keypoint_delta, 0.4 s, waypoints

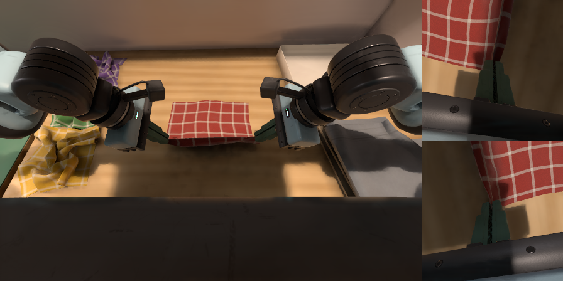R 119 333 191, -35 93 13, -1 -14 99, 2. L -117 337 187, 35 93 11, -1 12 -99, 2. Base. Head 0 62. Camera 1218, 0 88 47, 100 0 0

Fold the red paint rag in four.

R500480558500500468500507459 L499482559499498467499505459 B500500500
